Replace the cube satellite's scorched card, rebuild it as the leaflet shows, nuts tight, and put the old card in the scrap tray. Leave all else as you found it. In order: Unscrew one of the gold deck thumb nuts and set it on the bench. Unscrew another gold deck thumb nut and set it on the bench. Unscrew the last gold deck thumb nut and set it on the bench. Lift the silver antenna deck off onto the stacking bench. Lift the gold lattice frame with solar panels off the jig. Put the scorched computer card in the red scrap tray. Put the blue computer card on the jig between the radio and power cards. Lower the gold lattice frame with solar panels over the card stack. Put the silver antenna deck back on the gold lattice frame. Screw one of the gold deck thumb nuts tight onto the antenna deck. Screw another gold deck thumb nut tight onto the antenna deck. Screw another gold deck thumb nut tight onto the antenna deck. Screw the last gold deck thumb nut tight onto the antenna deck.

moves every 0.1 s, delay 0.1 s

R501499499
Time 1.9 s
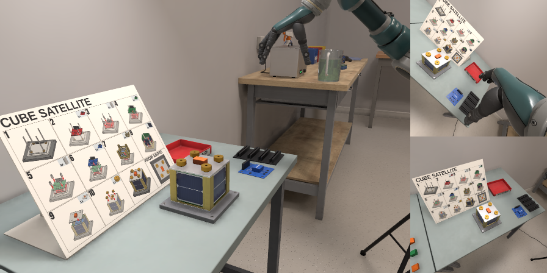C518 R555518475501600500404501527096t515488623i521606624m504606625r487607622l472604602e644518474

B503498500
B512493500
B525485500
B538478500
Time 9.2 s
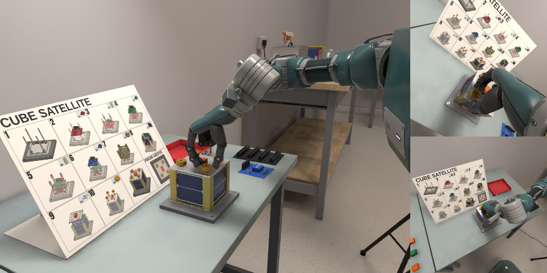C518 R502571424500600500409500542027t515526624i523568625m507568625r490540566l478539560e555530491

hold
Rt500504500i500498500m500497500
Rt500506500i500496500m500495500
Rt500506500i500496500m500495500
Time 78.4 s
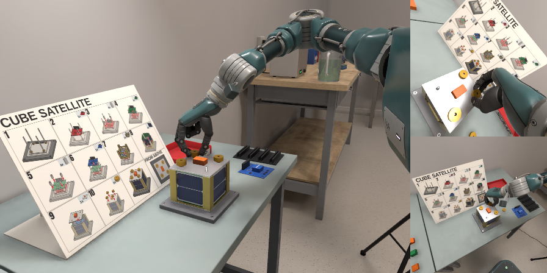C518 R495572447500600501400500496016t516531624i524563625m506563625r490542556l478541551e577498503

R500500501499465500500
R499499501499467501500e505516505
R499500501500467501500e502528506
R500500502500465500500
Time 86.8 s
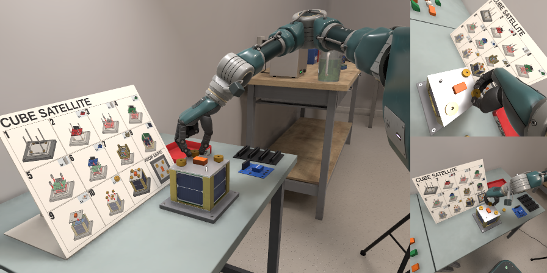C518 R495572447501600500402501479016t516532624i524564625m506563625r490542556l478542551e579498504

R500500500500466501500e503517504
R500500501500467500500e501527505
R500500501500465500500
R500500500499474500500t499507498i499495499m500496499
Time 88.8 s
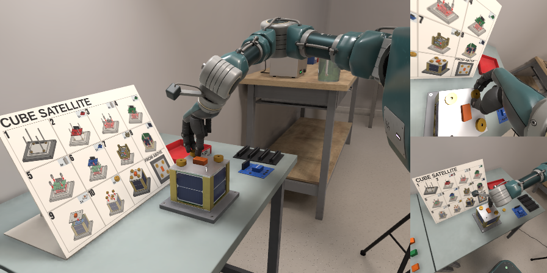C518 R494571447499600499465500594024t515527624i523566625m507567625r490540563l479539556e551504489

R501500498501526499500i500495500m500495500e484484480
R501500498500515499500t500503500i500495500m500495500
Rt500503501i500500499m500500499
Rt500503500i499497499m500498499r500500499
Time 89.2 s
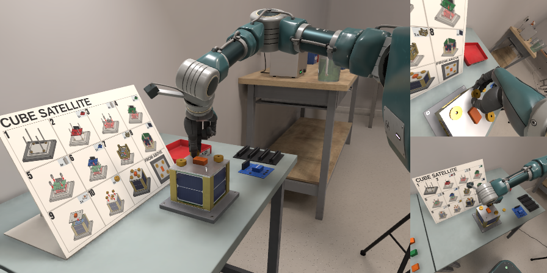C518 R494571447500600500504500600019t515529624i524563626m507564626r490540566l479539559e544498481

Rt501508497i499495498m500495498r500500497l500500498
Rt501513496i499491498m499492498l501500497
R501500499t501512496m499493497r500500497
R501500499500491500500r500500497l501501497e504495503
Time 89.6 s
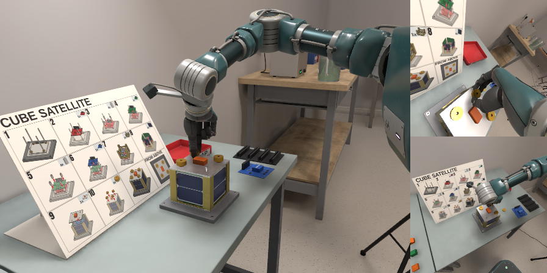C518 R494572447500600500506500600017t515531624i524563625m506563625r490540564l479539557e544499481

R501500499500477500500m500494498
R501499499500464500500r500500497l500500498
R501500500500455500500t500507498i498494498m501496499l500500498e526493522
R501500500500451501500t500509497r499500497l500500498
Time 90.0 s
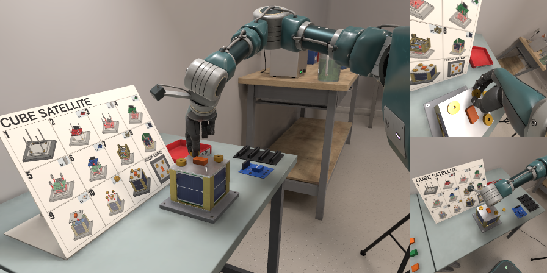C518 R495572447500600500478500598016t516531624i524562625m506562625r491540561l479540554e547497484

R501500499500450501500t500511497i498493498m500496498l500501498
R501500499500450501500t500513496m500495498r500501498e542503530
R501500500500450500500l500501499
R501500500500450500500r500501499l500501499
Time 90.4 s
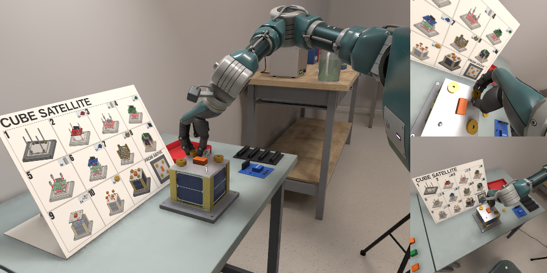C518 R495572447500600500421500561016t516531624i524562625m506562625r490541558l479540552e562496495

R501500500500450501500i499492498r500501499e540507520
R501500501500453501500
R501500501500458501500
R501500501499462500500r499501499
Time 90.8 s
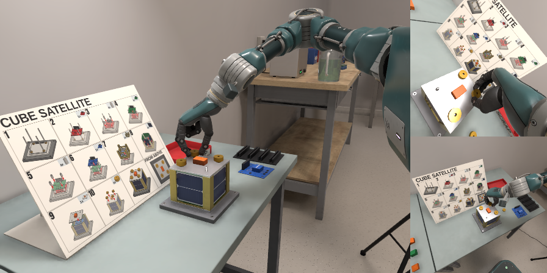C518 R495572447500600501400500497016t516531624i524563626m506562625r490542557l478541551e577497503

R500500501499465500500
R499500501500467500500e502513503
R500500501500467500500e500523504
R500500501500466500500
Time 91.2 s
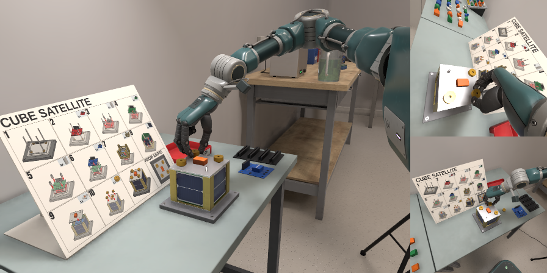C518 R495572447500600501414500448016t516531624i524563626m506562625r490542556l478541551e580499504

R500500501500469500500t499509498i498493498m500496499
R500499500499492500500t499503499i499497499m500498499
R501499500499518499500t500499500i500500499m500501500
R501499500500533499500t500499500i500501500
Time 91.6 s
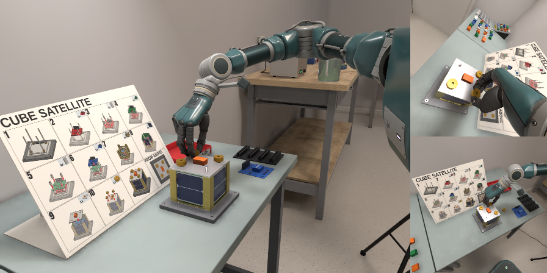C518 R495572447500600500438500422017t517531624i524564626m506562625r490543556l478541551e579505505

R501499499500536499500t500498500i500501500m500501500
R501499498500535499500t500497500i499501500m500501500e502503501
R501498498500537500500t500498500
R501499499500540500500t499500500
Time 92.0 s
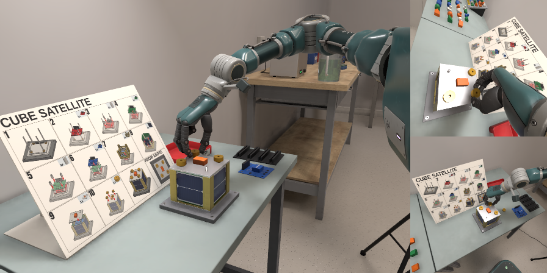C518 R495571447501600500409501458021t516529624i525566626m506565625r490543556l478541551e581502505

R500498498500542501500t500501500
R500499497500547500500
R500499497500553500500i500499500e460496482
R500499497500557500500
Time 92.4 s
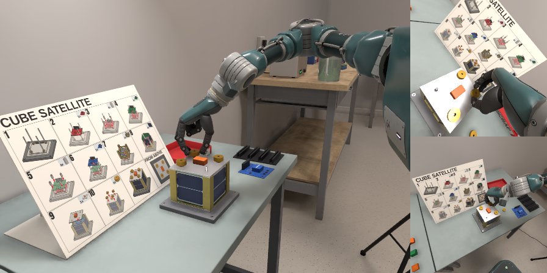C518 R495571447500600500401500516022t516529624i524567626m506565626r490543556l478541551e575504503

R500499497501559499500t500499500i500501500m500501500r500499502l500499501e449495471
R500499498501559499500
R500500498501558499500l500500501e455502466
R501501498500551499500r500500502l500500502e465494469
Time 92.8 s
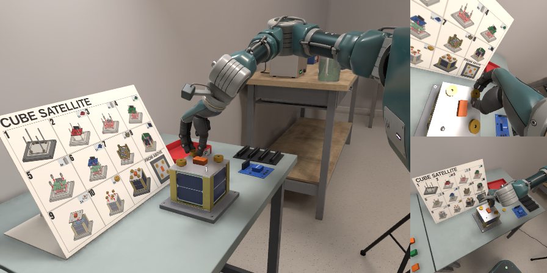C518 R495571447499600499443500582023t516528624i524567626m506566626r490542557l478541552e556503493

R501501498500542499500t499498501i500496500m500497500r500499508l501498508e474483472
R501500498500529499500i500493500m500494500l501498507e484482480
R501501498500518499500i500496500m500497500
R501501499500508499500t500505499i499498499m500498499r500500501e495496493
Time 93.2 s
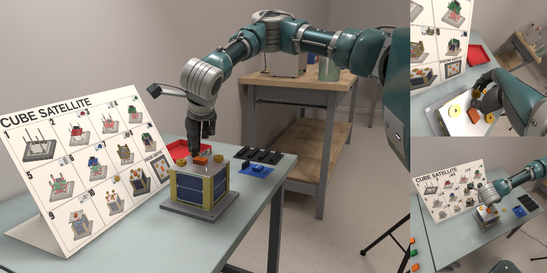C518 R494571447499600500498500600022t515527624i524564626m506564626r490540564l478539559e545498482

Rt501510497i499497498m500496497r500500498l501501498
Rt501515496i499494498m499494497r500500497
R501499498500500500500t501512497i499494498m499494497r500500497l501500497
Ri499493498m500493497r500500497l501500498
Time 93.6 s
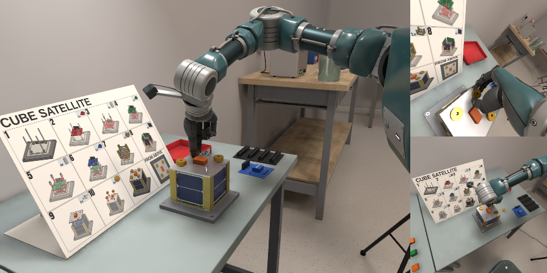C518 R495572447500600500506500600017t516531624i524563625m506563625r490541564l479540558e544497480

R501499499500494500500i499492498r500500497l500500498
R501499499500481500500m500493498r500500497l500500498
R501499499500468501500t500511497r500501497l500500498
R501499499500458501500e524493521
